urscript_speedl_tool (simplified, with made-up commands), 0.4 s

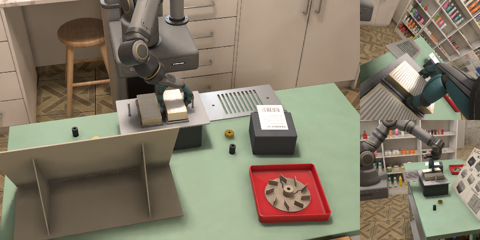R -24 847 1105, -1 100 0, 98 1 18, 55, tips 13 8 105, 20 76 106, 6 76 105. Base. Camera 1748, 0 64 77, 100 0 0

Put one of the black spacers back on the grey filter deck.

speedl(in_tool([-0.055, 0.071, -0.094, -0.01, 0.00, 0.95]), a=5)
rq_move(56)
set_thumb([0.000, -0.013, 0.000])
set_index([0.000, 0.002, 0.000])
set_middle([0.000, 0.004, 0.000])
set_base([0.000, 0.000, 0.000])
